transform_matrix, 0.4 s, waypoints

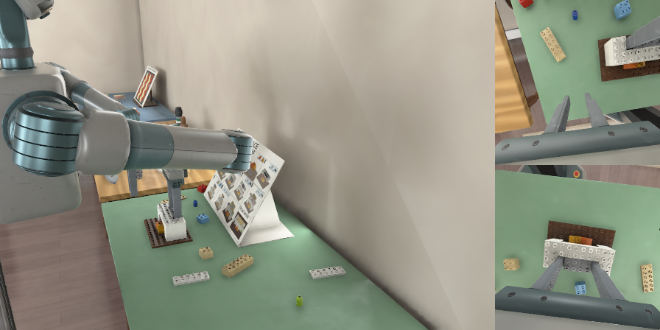R 441 201 64, 0 0 -100, 17 99 0, 69. L 359 397 88, 0 0 -100, -17 -99 0, 37. Base. Camera 19 -996 675, 47 81 -34, 86 -50 0
right matrix: -0.986 0.167 0.001 0.441 0.167 0.986 -0.004 0.201 -0.001 -0.004 -1.000 0.064; gripper: 0.069
left matrix: 0.986 -0.165 -0.001 0.359 -0.165 -0.986 -0.002 0.397 -0.001 0.002 -1.000 0.088; gripper: 0.037
base: 0.000 0.000 0.000

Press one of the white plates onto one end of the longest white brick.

right matrix: -0.986 0.167 0.002 0.441 0.167 0.986 -0.002 0.202 -0.002 -0.001 -1.000 0.078
left matrix: 0.986 -0.165 0.000 0.358 -0.165 -0.986 -0.001 0.396 0.000 0.001 -1.000 0.089
